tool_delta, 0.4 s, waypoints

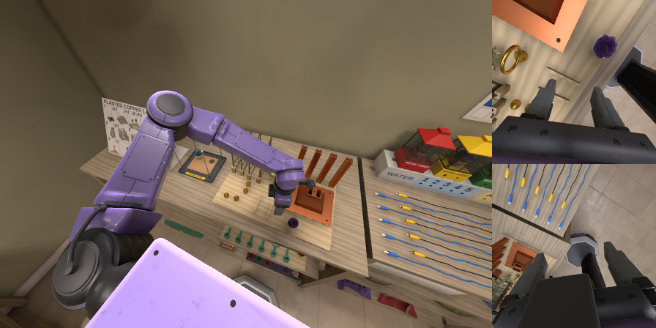R 611 294 81, 1 100 0, 32 0 -95, 94. L 122 579 284, -1 100 0, -10 0 -100, 57. Base. Head 26 50. Camera 694, 0 77 64, 100 0 0

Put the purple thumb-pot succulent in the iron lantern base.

R500500500500500500500 L568543523500501516500
